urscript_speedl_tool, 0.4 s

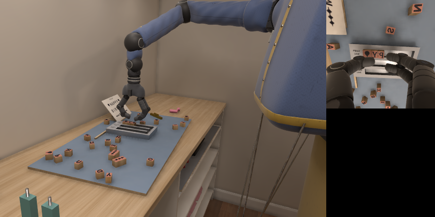R -127 387 1138, -1 100 -1, 96 1 -29, 25, tips 0 -25 159, 15 22 160, -15 22 161. Base. Camera 455, 1 28 96, 100 -5 0

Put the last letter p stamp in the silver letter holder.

speedl(in_tool([-0.217, -0.065, -0.073, 0.00, 0.01, 1.09]), a=5)
rq_move(214)
set_thumb([0.000, 0.000, 0.000])
set_index([0.000, 0.000, 0.000])
set_middle([0.000, 0.000, 0.000])
set_base([0.000, 0.000, 0.000])
